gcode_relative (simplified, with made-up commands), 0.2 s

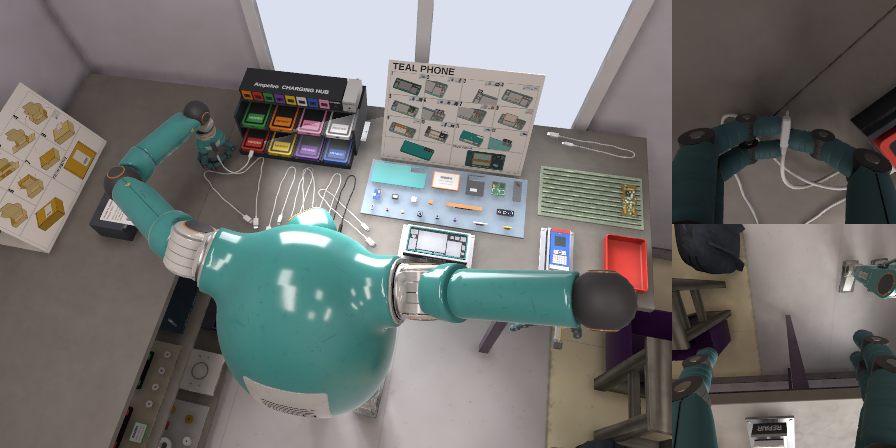R 94 -546 59, 0 1 -100, 0 100 1, 126, tips 0 -75 146, 12 74 147, -12 74 147. L 464 440 21, -1 0 -100, 68 -73 -1, 1, tips 0 10 128, 12 -8 130, -12 -7 130. Base. Camera -354 -241 1348, 44 18 -88, 21 -97 -9

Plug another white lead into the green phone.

T1 G91 G1 X7.8 Y6.3 Z20.2 A0.0 B0.0 C0.0 S111.4
T1 M100 (thumb) 0.0 12.0 0.0
T1 M100 (index) 0.0 -11.9 0.0
T1 M100 (middle) 0.0 -11.9 0.0
T2 G91 G1 X-0.8 Y-2.1 Z6.0 A0.0 B0.0 C7.0 S0.0
